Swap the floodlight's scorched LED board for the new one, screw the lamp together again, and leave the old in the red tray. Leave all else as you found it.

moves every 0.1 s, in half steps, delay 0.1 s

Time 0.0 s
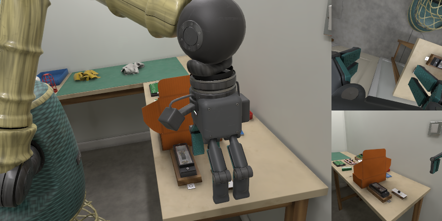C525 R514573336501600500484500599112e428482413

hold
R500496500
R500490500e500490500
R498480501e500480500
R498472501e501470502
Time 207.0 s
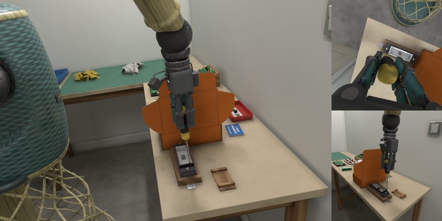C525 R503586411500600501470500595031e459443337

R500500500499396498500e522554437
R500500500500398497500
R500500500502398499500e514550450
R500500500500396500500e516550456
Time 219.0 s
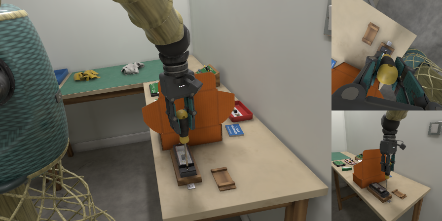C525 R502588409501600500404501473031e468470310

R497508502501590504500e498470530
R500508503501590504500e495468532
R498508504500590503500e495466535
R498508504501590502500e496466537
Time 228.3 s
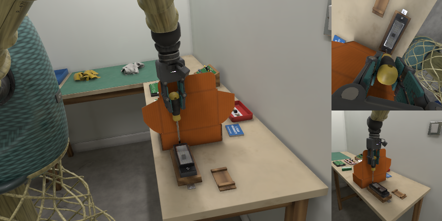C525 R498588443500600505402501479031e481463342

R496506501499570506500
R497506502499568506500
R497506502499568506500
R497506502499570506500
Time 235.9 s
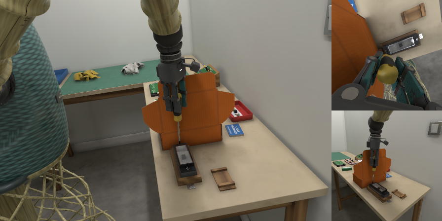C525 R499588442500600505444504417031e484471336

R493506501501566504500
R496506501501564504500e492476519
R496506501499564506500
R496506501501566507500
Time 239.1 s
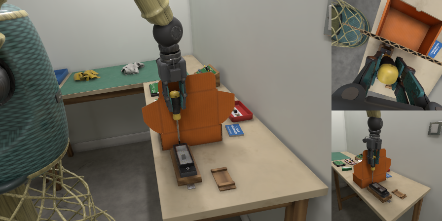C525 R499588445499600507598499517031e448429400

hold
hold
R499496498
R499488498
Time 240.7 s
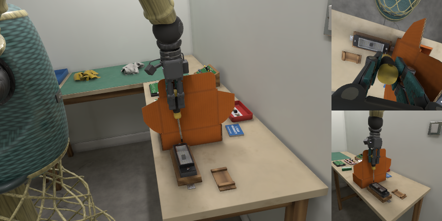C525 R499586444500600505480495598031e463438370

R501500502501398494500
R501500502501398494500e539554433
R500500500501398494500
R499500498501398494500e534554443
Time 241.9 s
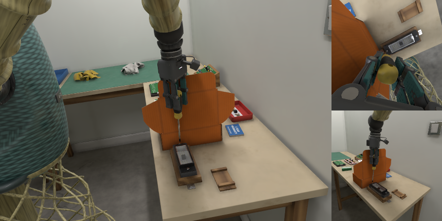C525 R500586444500600505448504415031e484470336

R499500498502396493500e514542476
R500500500501402494500
R500500500500434497500e508526488
R500500500500468497500
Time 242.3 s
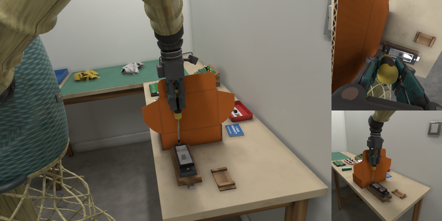C525 R500586443499600505520505402031e488479331

R498500501
R498498501500498500500
hold
hold
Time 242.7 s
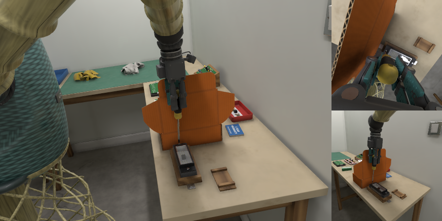C525 R499586443500600505528505404031e488481330

R500504500
R501508502
R501512502
R501512502500502500500
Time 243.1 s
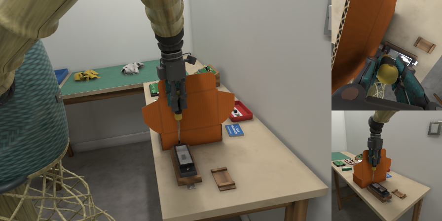C525 R500588444499600505528505404031e488481331

R500508500500512500500
R499508498501526502500e500500500
R498508497500542503500e498496501
R498508497500552503500
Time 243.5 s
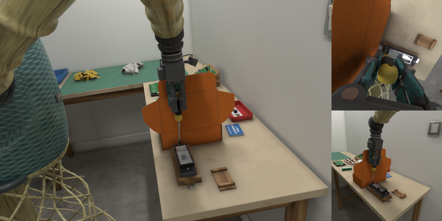C525 R500588443500600505514505401031e488481331

R498508497498556504500
R498508497498556504500
R496508498498556504500e496486508
R496508498499556506500
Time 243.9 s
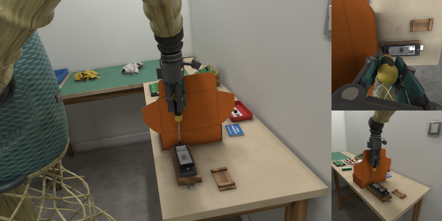C525 R499588442500600505473505404031e486476332

R496508498499556506500
R494508499499556506500
R493508501498558504500e494480515
R493508501498558504500
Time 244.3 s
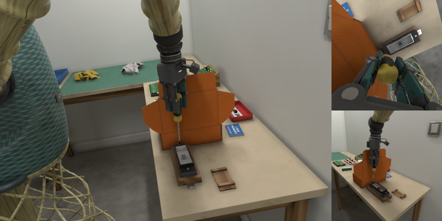C525 R499588442500600505435504424031e484472335

R496508501499556506500
R496508501501556504500
R496508501501556504500e494482515
R496508501501556504500e494484515
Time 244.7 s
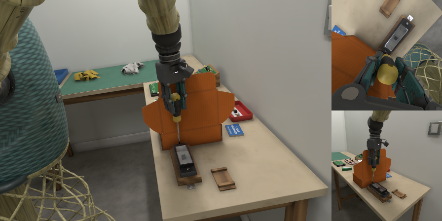C525 R498588442500600505409502458031e482466338

R494508502499556506500e493480521
R495508504501556504500e492480522
R495508504501556504500e491478525
R495508504499556506500e491478525
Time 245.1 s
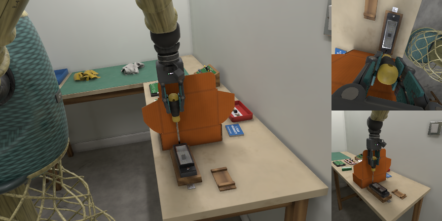C525 R497588442500600505400500500031e480461342

R497508502501556504500
R497508502501556504500
R497508505501558504500
R497508505499558506500e490478533
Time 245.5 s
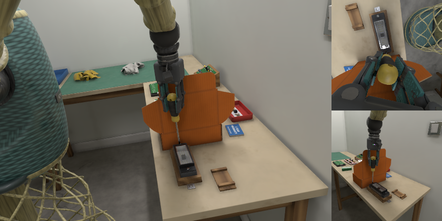C525 R497588442500600505409498541031e476455348

R498508504499556506500e491480530
R498508504501556504500e489478531
R498508504501556504500
R499508506501556504500
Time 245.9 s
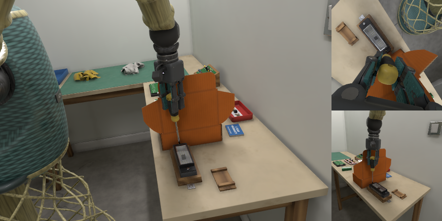C525 R497588443500600505439496579031e472447357

R499508506501556504500
R499508506501558504500
R498508504501558504500e483480539
R501508504500556503500e484482538
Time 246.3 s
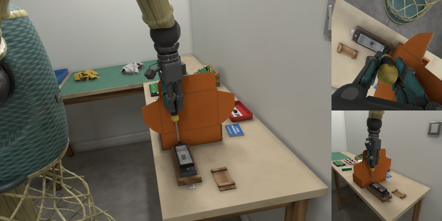C525 R497588444499600505473495596031e468443364

R501508504500556503500
R501508504500556503500
R500508503501556502500
R501508502501558502500
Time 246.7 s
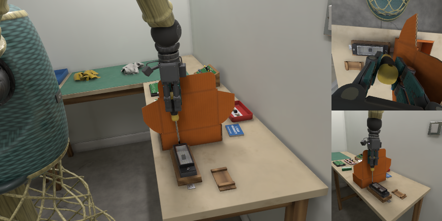C525 R497588444499600505514495599031e464438372

R502508503500558503500e483484546
R502508503500556503500e483486546
R503508500498556501500e480486549
R501508502498556501500
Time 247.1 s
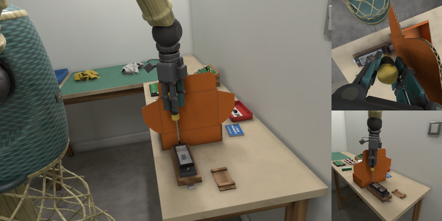C525 R498588445498600506554496584031e460434380

R503508500498558501500
R503508500497558502500
R503508500497556502500
R502508499496556501500
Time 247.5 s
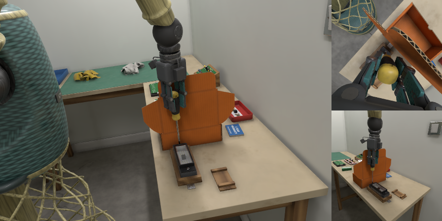C525 R498588445498600507585498553031e455432388

R502508499496556501500e478492553
R502508499497552502500
R500508497497534502500
hold
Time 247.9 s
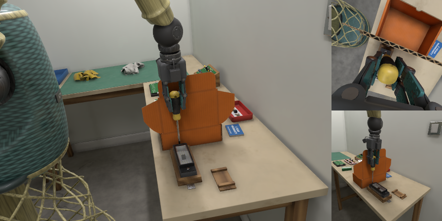C525 R499588445499600507599500516031e451430396

hold
hold
R500498497
R500490497
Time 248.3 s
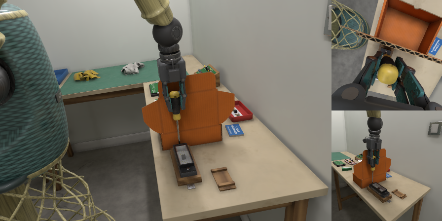C525 R499588445500600507599499515031e450430397

R499488498
R498492501499492498500
R500498500500456497500
R502500499501418494500e532512441
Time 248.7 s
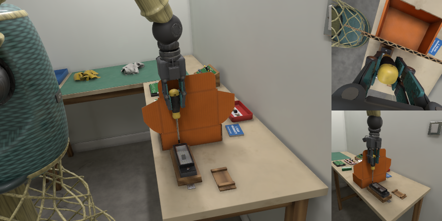C525 R498586445500600505598499522031e449429397

R502500499501400494500
R500500497501398494500
R501500502501398494500e544530420
R501500502501398494500
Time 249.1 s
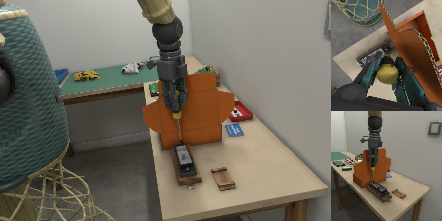C525 R499586444500600505556496583031e457432383

R503500498502396496500
R500500497502396496500e545544421
R500500500502398493500e541546426
R500500500502398493500
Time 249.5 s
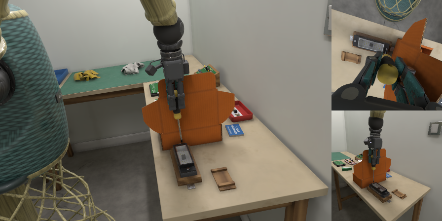C525 R499586444499600505479495598031e467441366

R500500500501398494500e539554433
R500500500501398494500
R502500499501398494500e533554446
R500500500502398493500e531554450
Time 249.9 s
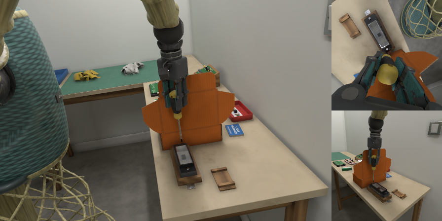C525 R499587444499600505416496554031e475452351

R500500500502396493500e528552455
R500500500499396493500e526552459
R500500500499398493500
R500500500501398494500e521546468
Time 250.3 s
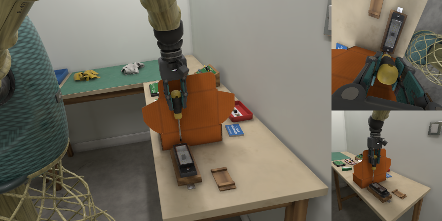C525 R499587444499600505403501477031e481464341

R500500500501396494500
R500502500501396494500e517544474
R500500500501398494500
R500500500502396493500e513540477
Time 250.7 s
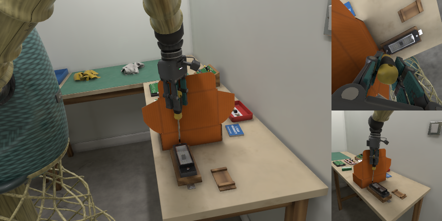C525 R499587444499600505448504415031e486474335

R500500500502396493500e513540474
R500500500501404494500
R500498500499434496500e508522491
R498500501500468497500
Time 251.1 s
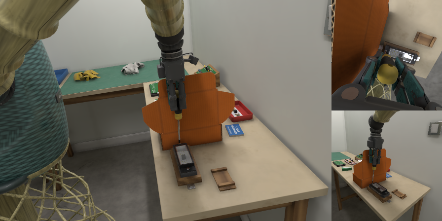C525 R500587443499600505519505402031e488481330

R498500501500488500500
hold
R500500500500500500500
hold
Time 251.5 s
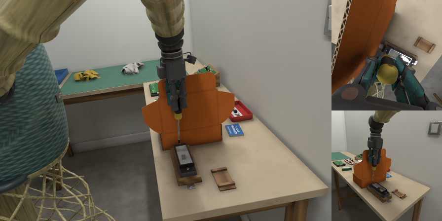C525 R500587443499600505528505404031e489483329

hold
R501500502
R501504502
R500510503
R498514501500502500500
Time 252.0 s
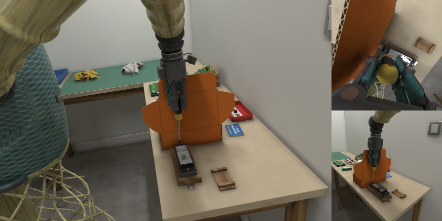C525 R500588444499600505528505404031e489483329

R500510500500512500500
R499508498500528503500
R499508498500544503500e497492505
R498508497500556503500e497490505
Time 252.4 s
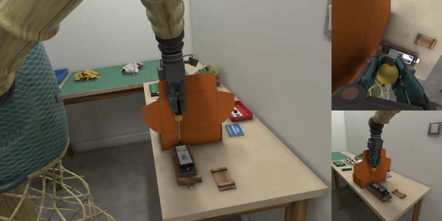C525 R500588443499600505513505401031e489483330

R498508497500560503500e495486507
R498508497499562506500e495482509
R496508498499562506500e493482511
R496508498499562506500e494480512
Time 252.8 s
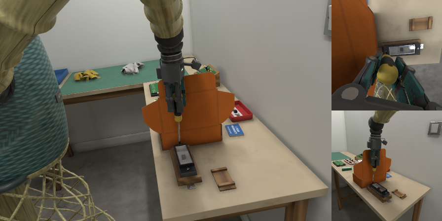C525 R499588442500600505468505405031e487479331

R494508499499562506500e494480512
R494508499499562506500e494482512
R494508499499564506500e493482513
R494508499499564506500e493480513
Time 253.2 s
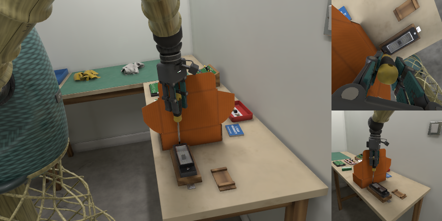C525 R499588442500600505429504430031e485474334

R494508502501562504500e492478516
R494508502501560504500e494478518
R494508502499562506500e494478518
R497508502501562507500
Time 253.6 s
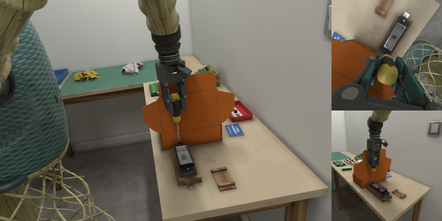C525 R498588442500600505405502470031e483468337

R497508502502562506500
R495508504501562504500e490476523
R495508504501562504500e491476525
R495506504501562504500e490476529
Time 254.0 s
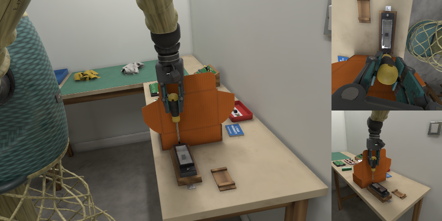C525 R497588442500600505401499517031e480462342

R497506502501564504500
R498506504501562504500
R498506504499562506500e489476531
R497506505499562506500
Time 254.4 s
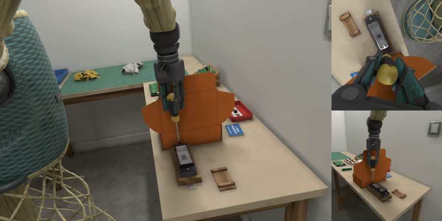C525 R497588443500600505420497560031e477455348

R498506504501562504500
R498506504501562504500e484474538
R499506506501562504500
R499506506501562504500
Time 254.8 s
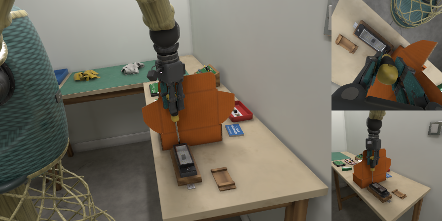C525 R497588443500600505461495592031e472447358

R501506504501564504500e482474542
R500506503501564504500
R500506503500562503500e479476545
R501506504500562503500
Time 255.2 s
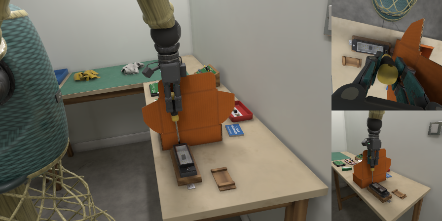C525 R497588444499600505502495600031e468442364

R501506504500562503500
R501506502500562503500
R501506502500564503500e477478551
R503506500500562503500
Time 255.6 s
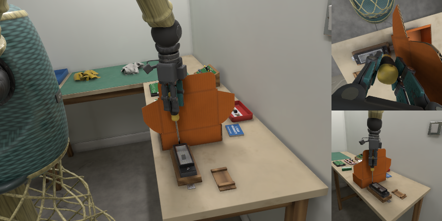C525 R497588444499600506547496588031e463437374

R503506500497562502500
R503506500497564502500e475482558
R501506502497562502500
R502506499497562502500
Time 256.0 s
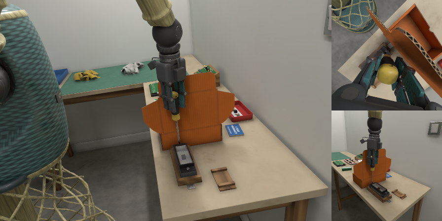C525 R498588445499600506582497557031e458433383

R502506499497562502500
R502506499497558502500e479492550
R500506497497536502500
R500506497496514501500
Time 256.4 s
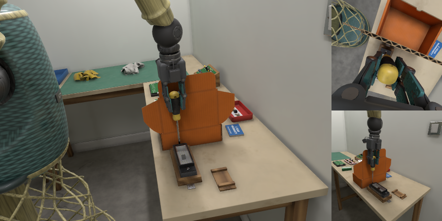C525 R498588445500600507598499517031e453431392

hold
hold
R499496498
R499488498
